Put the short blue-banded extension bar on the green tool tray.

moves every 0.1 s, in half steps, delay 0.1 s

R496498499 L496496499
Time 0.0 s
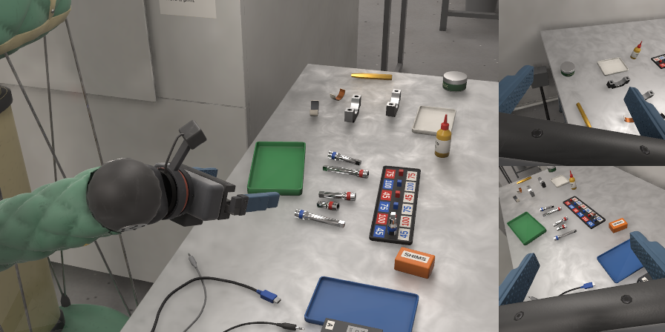C531 R493635465563541566574495433110e341654454 L565622719567541439430511430110e524511664

R501500503
R507504509499502502500
R519510522499506504500
R535516537498508506487
R549524551495512509500
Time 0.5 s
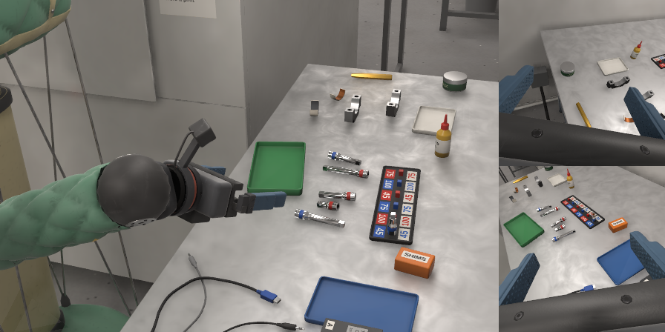C531 R498638470564543564572496430097e345656456 L565622719567541439430510430110e524511664

R560530561494514511488
R566536568494516511500
R567538566494516511488
R567540566494516511500
R565540565494516511489
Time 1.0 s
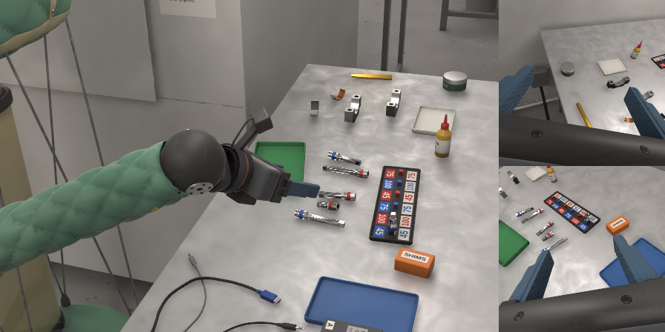C531 R517649488567553551561499421073e360660464 L565622719567541439430510430110e524511664

R563542565493516512500
R566544563493516512488
R565548561494516511500
R566552562494516511496
R564556556494516511500
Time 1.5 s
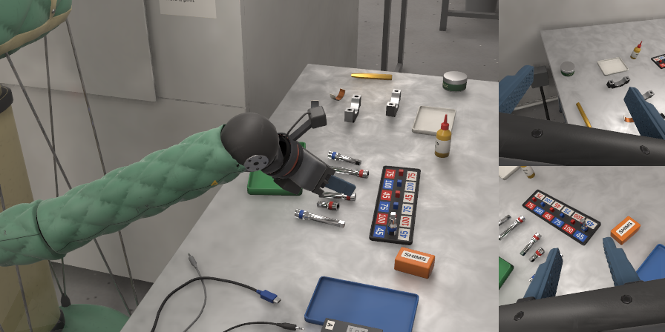C531 R536662506567564538549501413046e378665480 L565622719567541439430510430110e524511664

R558560550493516512500
R552560543494514511500e564510578
R541554528495512509500e553516597
R525544518495510507500e540516592
R515530512497506503500e530508567
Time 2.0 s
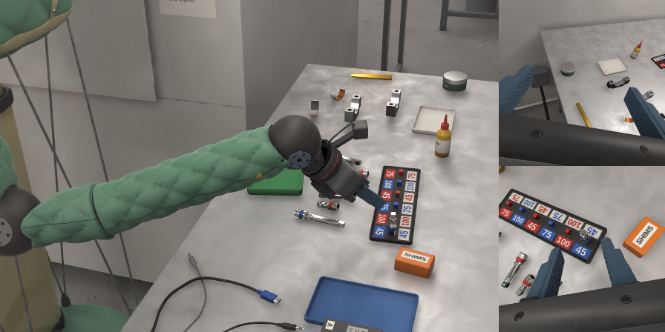C531 R550678517565571527538500408046e390669501 L565622719567541439430510430110e524510663

R506516502e520502538
R499506497500502500500
hold
hold
hold
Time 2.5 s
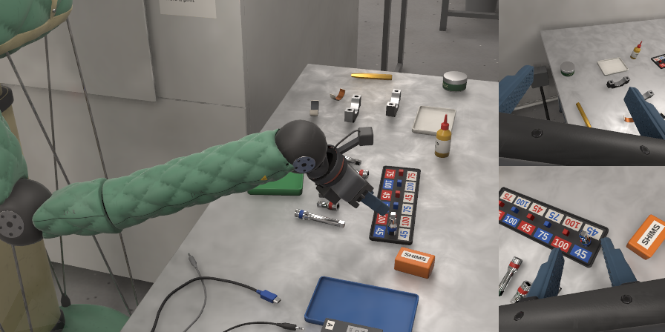C531 R551681517565572526537500407046e391670506 L565622719567541439430510430110e524510663

hold
hold
R494494498
R494492498
hold
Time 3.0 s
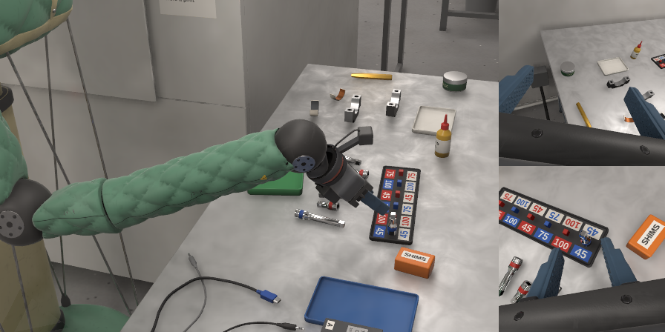C531 R550680517565572526537500407046e391670506 L565622719567541439430510430110e524510663

hold
hold
R500504500e517498513
R504512501e521500529
R509524504e524500543
R518534505e528496534
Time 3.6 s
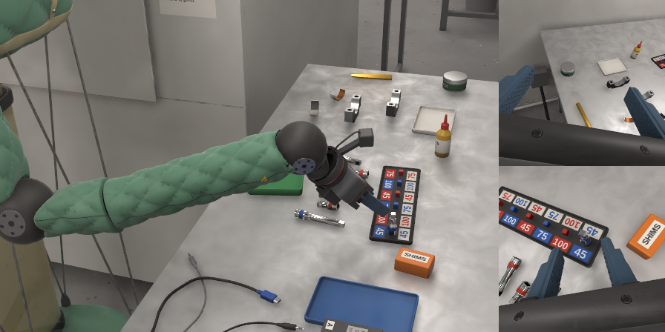C531 R552683517565572526537500407046e392671511 L565622719567541439430510430110e524510663

R521542508
R523544507
R523536507
R519526505
R513516505
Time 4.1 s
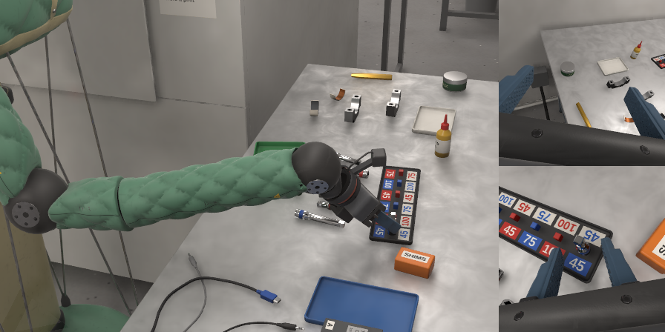C531 R558694519565572526537500407046e397669515 L565622719567541439430510430110e524510663

R509510505
hold
hold
R496496499499500502460
R496496499499500502460
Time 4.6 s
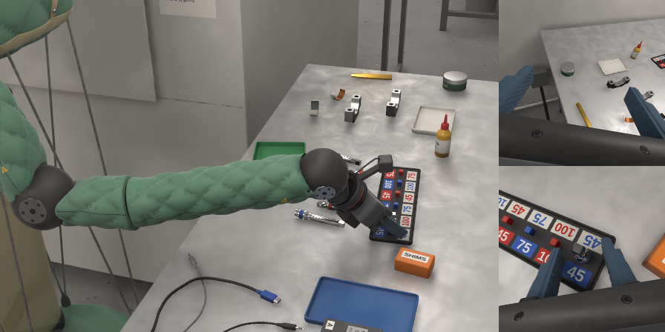C531 R560696520565572526537500407046e398669516 L565622719567541439430510430110e524510663

R498496499500500500460
hold
R498496499500500500475
hold
hold
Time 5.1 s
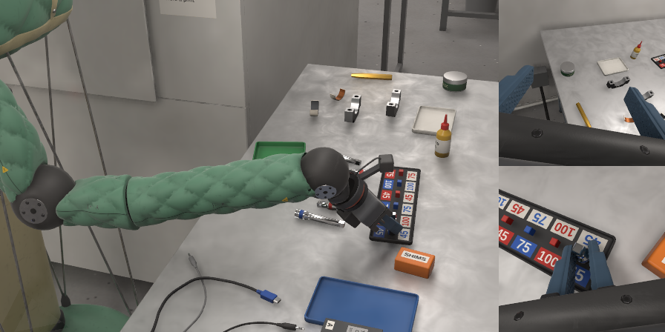C531 R560696520564572525537500407017e399669516 L565622719567541439430510430110e524510663

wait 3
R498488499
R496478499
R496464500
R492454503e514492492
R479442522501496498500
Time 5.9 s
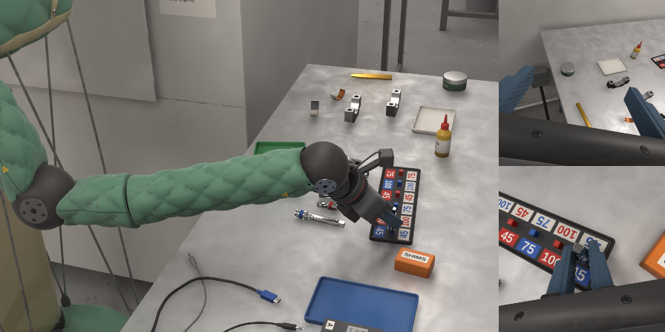C531 R560691521564572525537500407017e399669515 L565622719567541439430510430110e524510663

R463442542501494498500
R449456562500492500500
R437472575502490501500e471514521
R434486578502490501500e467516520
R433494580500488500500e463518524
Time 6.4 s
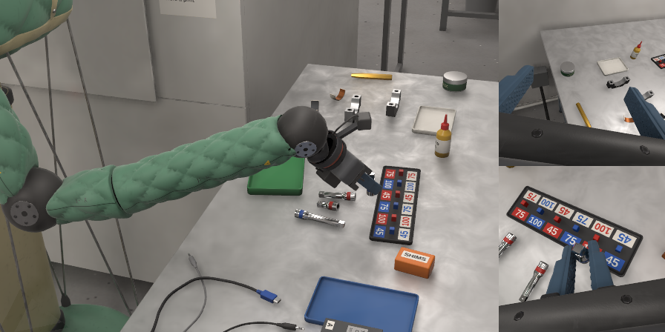C531 R548680535563572530543500410017e389673520 L565622719567541439430510430110e524510663

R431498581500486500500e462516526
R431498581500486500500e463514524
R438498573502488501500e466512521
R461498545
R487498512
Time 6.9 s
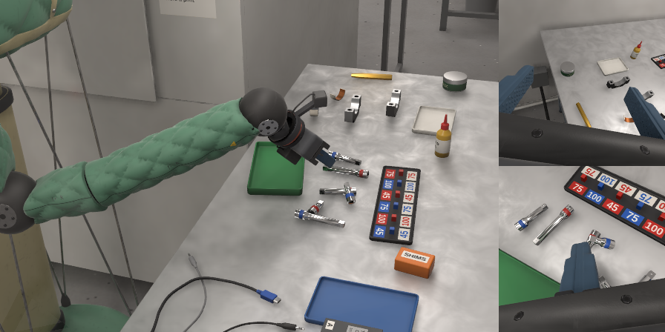C531 R531680556559572536552500415000e377678526 L565622719567541439430510430110e524510663

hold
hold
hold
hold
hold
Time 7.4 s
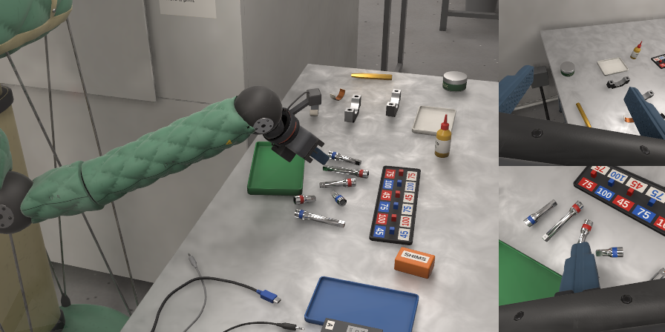C531 R531680557559572537553501415000e377678526 L565622719567541439430510430110e524510663

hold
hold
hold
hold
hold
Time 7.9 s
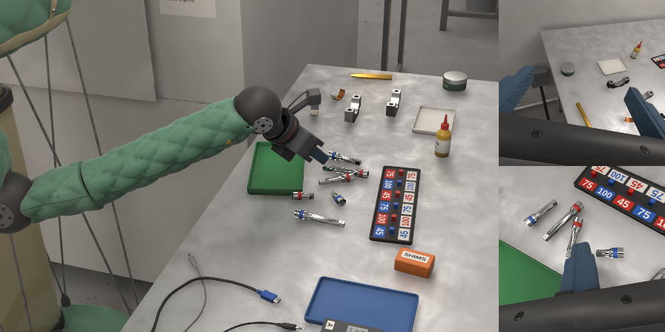C531 R530680557559572537553501415000e377678526 L565622719567541439430510430110e524510663

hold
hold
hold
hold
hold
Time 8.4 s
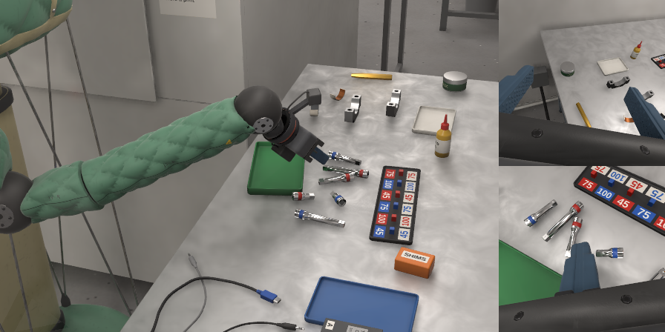C531 R530680557559572537553501415000e377678526 L565622719567541439430510430110e524510663

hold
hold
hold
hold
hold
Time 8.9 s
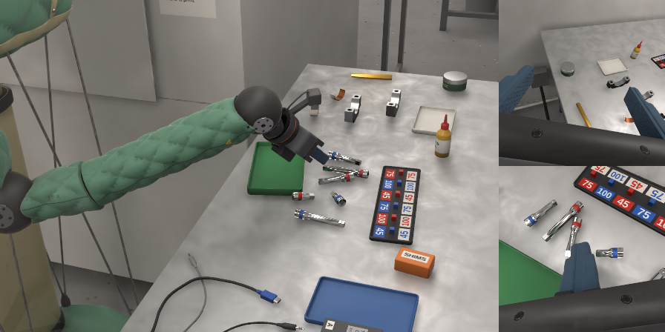C531 R530680557559572537553501415000e377678526 L565622719567541439430510430110e524510663

R498500495500502500540e511498517
R500506489499506502540e508500535
R500516483499514504540e506502558
R501524475496520505540e506502569
R502526471496520505528e508498552
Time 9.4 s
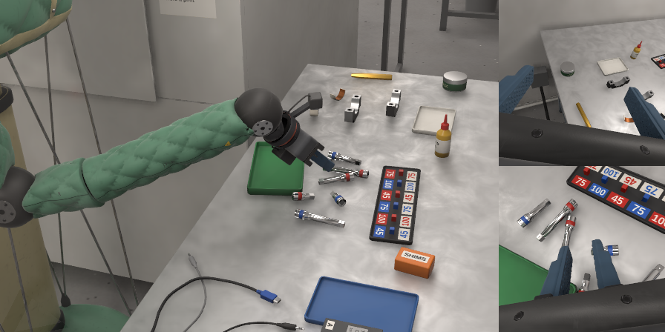C531 R531683554560574532546501411047e376679537 L565622719567541439430510430110e524510663

R502526471496520505500
R500520477497516503500
R501510485499510502500
R499502491
hold
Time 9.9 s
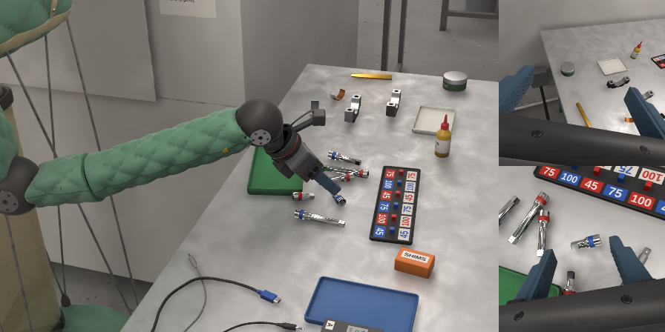C531 R532689548561576522534501406064e376678542 L565622719567541439430510430110e524510663

hold
hold
R500502500
R504510501
R511520504498500499500
R517530506
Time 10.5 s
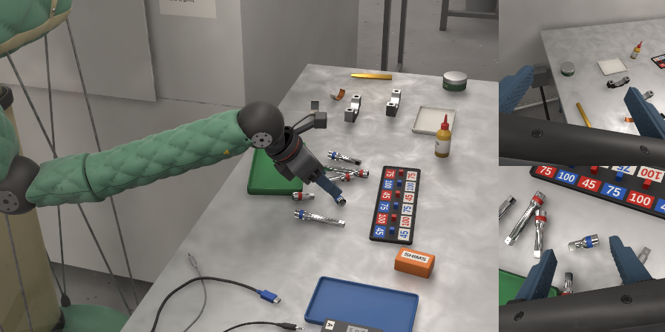C531 R533691549561576522534500406064e377678542 L565622719567541439430510430110e524510663

R517530506e526494495
R515524506e524494475
R511514504500500500500e524494477
R506508502e520494493
R502502501e517496500
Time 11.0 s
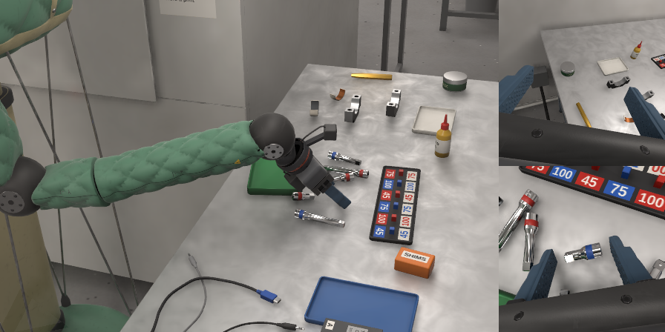C531 R538698550560577521534500406064e379678539 L565622719567541439430510430110e524510663

Re515496501
hold
R498496499500500500496
hold
hold
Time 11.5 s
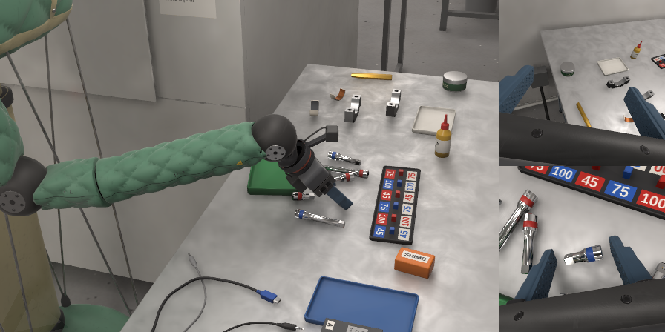C531 R538699550560577521534500406061e380678539 L565622719567541439430510430110e524510663

R498498499500500500496
hold
R496496499500500500496
hold
R498496499500500500496
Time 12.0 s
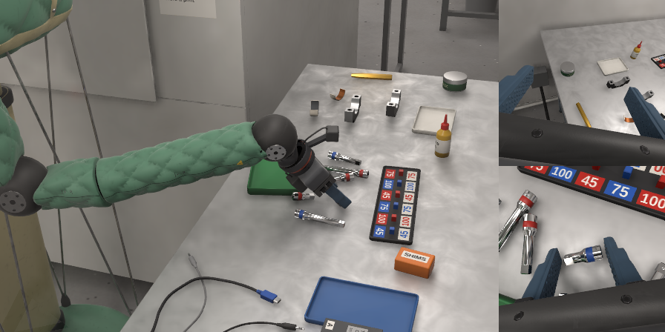C531 R538699550560577521534500406053e380678539 L565622719567541439430510430110e524510663

hold
R498496499500500500496
hold
R496498499501500498496
hold
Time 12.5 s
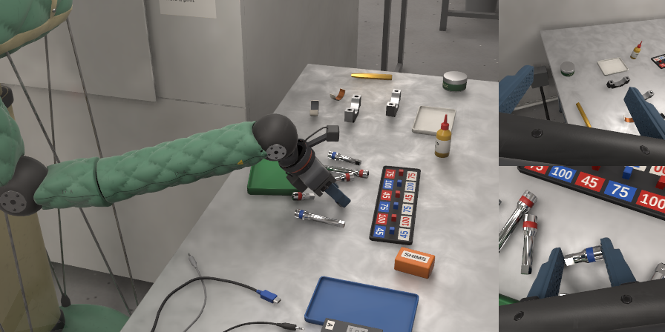C531 R538698550561577521534500406045e380678539 L565622719567541439430510430110e524510663

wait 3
R498498499
R498496499
R498488499
R497476501
R491458507
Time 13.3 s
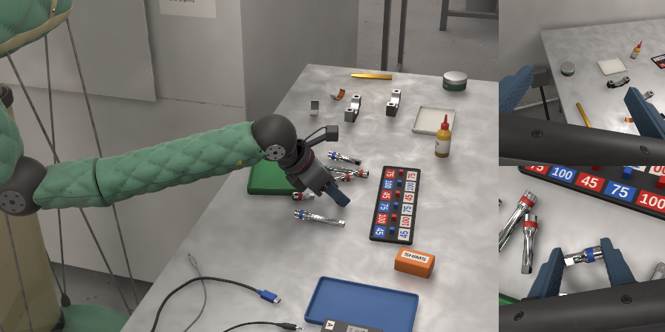C531 R538697550561577521534500406045e380677539 L565622719567541439430510430110e524510663

R484444515500496500500e513496499
R464446538500492500500e499500502
R443456560500488500500e481506512
R431472574500484500500e467508520
R430488576502484501500e464506540
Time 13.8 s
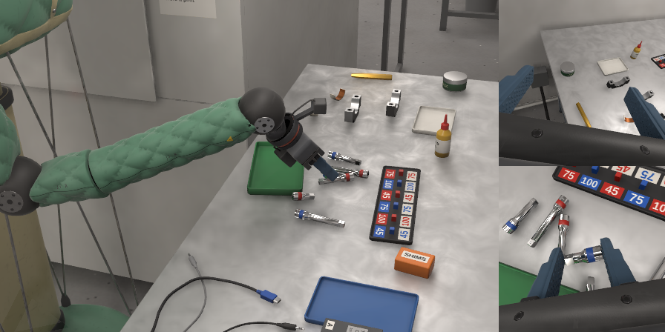C531 R529685561559577525540499408045e373679542 L565622719567541439430510430110e524510663

R430498578502484501500e459506546
R430504576500484500500e457506533
R439510565500488500500e463504518
R452516548502490501500
R470518527
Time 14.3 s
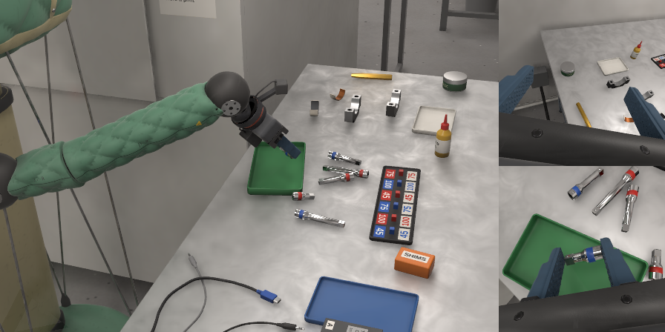C531 R512686581555577533552500414045e360681550 L565622719567541439430510430110e524510663

R486514514500498500500
R493508506
hold
hold
hold
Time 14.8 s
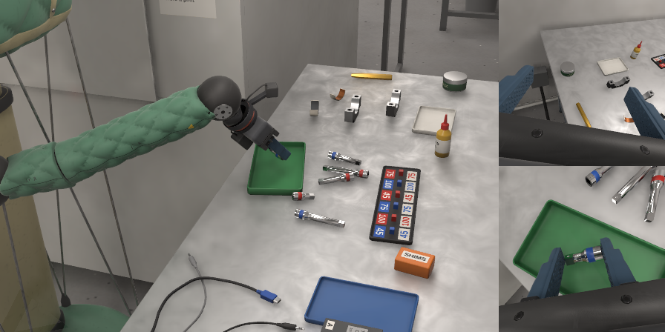C531 R509690583554577534553500415045e358681551 L565622719567541439430510430110e524510663

R496502499
R496508499
R499518497
R499524497501498498500
R496522499
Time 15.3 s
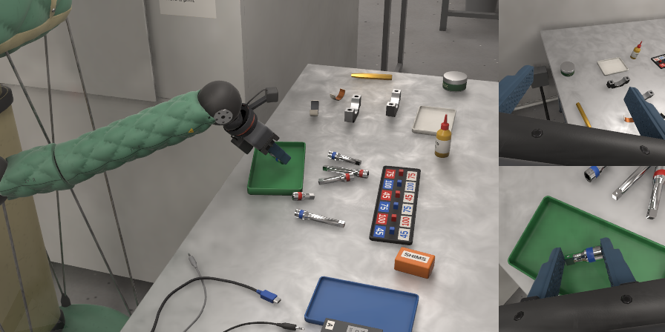C531 R509694583554577534554500416045e356681551 L565622719567541439430510430110e524510663

R496516499e508500495
R498512499e511500493
R498508499
hold
hold
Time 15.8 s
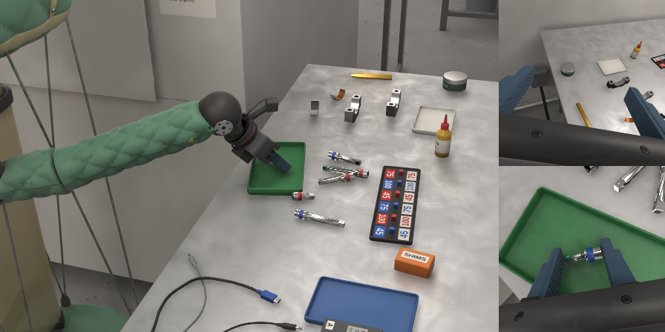C531 R509698583554576535554500416045e356681550 L565622719567541439430510430110e524510663

R496498499500500500520
hold
hold
hold
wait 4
R498486499
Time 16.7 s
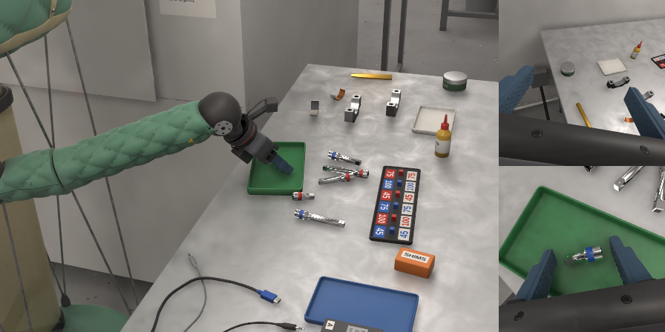C531 R509698583554576535554500416065e355682549 L565622719567541439430510430110e524510663

R498474499499498502500
R497462497492488503500
R498456493487478506500
R501460485484472509500e567494446
R503468480482470508500e572490440
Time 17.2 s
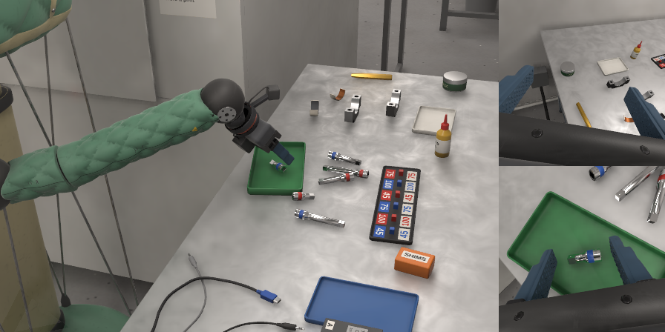C531 R509690582548580535563496423065e364681543 L565622719567541439430510430110e524510663

R505474476482468508500e574486440
R505480474481468510500e573482444
R506486472481468510500e572480446
R506490472482470508500e569478447
R506494472482470508500
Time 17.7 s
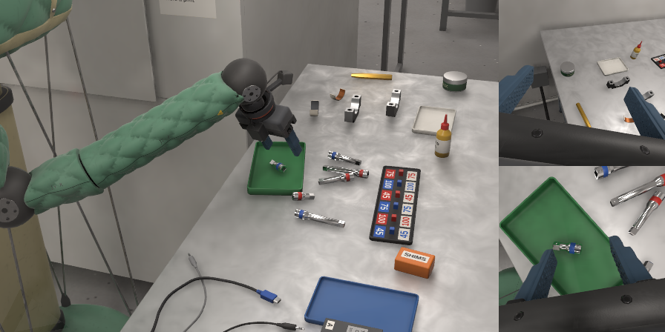C531 R511685576530590531584490446065e380677526 L565622719567541439430510430110e524510663

R508494473482468508500
R507496471481468510500
R508498469481470510500
R509500469482470508500
R509500469482468508500
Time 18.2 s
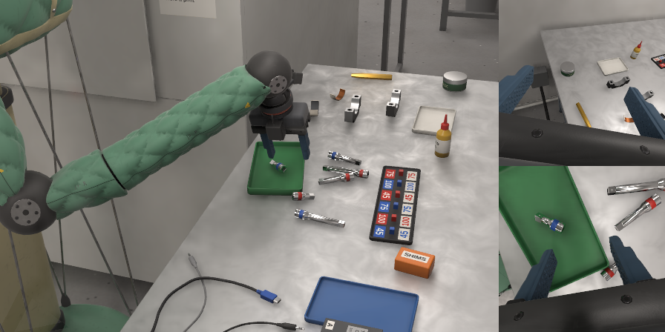C531 R514685568515597521596491475065e394670514 L565622719567541439430510430110e524510663

R508500467482470508500
R510502463482470508500
R512506462482470508500
R512508462482470508500e552462464
R509510471486476508500e543468471
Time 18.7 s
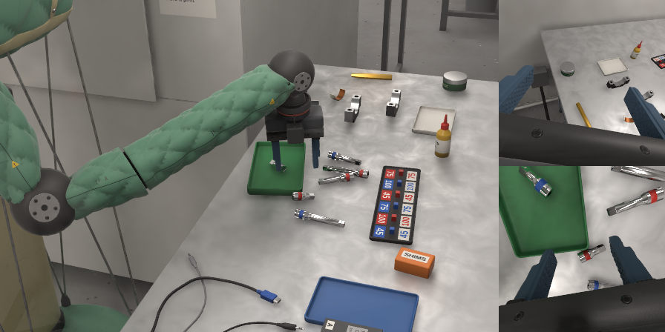C531 R518687558503600506600497505065e405662503 L565622719567541439430510430110e524510663

R505512481492486505500
R501508492496494500500
hold
hold
hold
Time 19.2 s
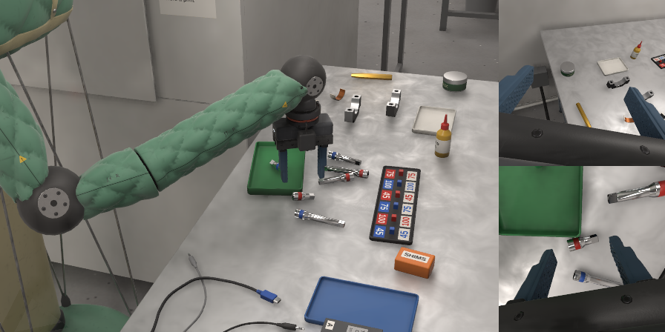C531 R519689555500600500599500515065e407660500 L565622719567541439430510430110e524510663

hold
hold
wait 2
R497498501
hold
hold
